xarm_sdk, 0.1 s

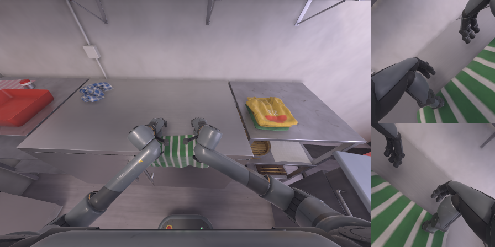R 532 -55 27, 24 2 -97, 96 11 24, 68, tips 17 4 123, 27 89 125, 6 88 124, -16 89 121. L 531 126 27, 24 -2 -97, -96 14 -24, 68, tips 17 -5 124, 27 -88 125, 6 -89 125, -16 -89 121. Base. Head 0 49. Camera 127 0 554, 66 0 -75, 0 -100 0
right.set_servo_cartesian([532.1, -55.2, 27.1, 166.1, 0.3, 96.4])
right.set_gripper_position(598)
right.move_thumb(16.5, 4.4, 123.2)
right.move_index(27.4, 88.6, 124.6)
right.move_middle(5.6, 88.5, 124.3)
right.move_ring(-16.4, 89.0, 120.9)
left.set_servo_cartesian([530.5, 126.3, 27.3, -165.8, 0.9, -98.0])
left.set_gripper_position(599)
left.move_thumb(16.7, -4.5, 123.7)
left.move_index(27.4, -88.4, 124.7)
left.move_middle(5.6, -88.9, 124.8)
left.move_ring(-16.4, -89.0, 121.1)
base.move(0.0, 0.0, 0.0)
head.move(0.0, 48.6)

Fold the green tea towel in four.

right.set_servo_cartesian([535.4, -55.2, 24.8, 166.0, 0.3, 96.3])
right.set_gripper_position(614)
right.move_thumb(17.4, 2.6, 123.0)
right.move_index(27.3, 89.0, 124.3)
right.move_middle(5.6, 88.5, 124.5)
right.move_ring(-16.6, 89.0, 120.8)
left.set_servo_cartesian([533.6, 126.9, 23.2, -165.7, 0.8, -97.9])
left.set_gripper_position(627)
left.move_thumb(16.9, -1.7, 123.5)
left.move_index(27.5, -88.8, 124.6)
left.move_middle(5.6, -88.2, 124.4)
left.move_ring(-16.6, -89.0, 121.1)
base.move(0.3, 0.0, 0.0)
head.move(-0.1, 48.6)
